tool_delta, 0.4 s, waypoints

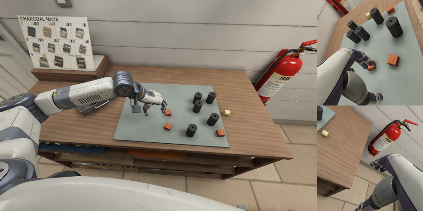R 569 337 122, 0 100 0, 21 0 98, 96, tips 15 -12 123, 21 106 124, 4 106 125, -13 107 122, -28 104 102. L -19 495 348, 0 100 0, -95 0 -32, 66, tips 15 -7 124, 24 -87 126, 6 -87 125, -10 -40 66, -22 -39 60. Base. Head 12 52. Camera 600, 0 79 61, 100 0 0

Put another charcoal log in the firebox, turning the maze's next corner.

R500500500500500500500 L601382500500500529501t500500500m500499500r500500500l501499500 B500500500
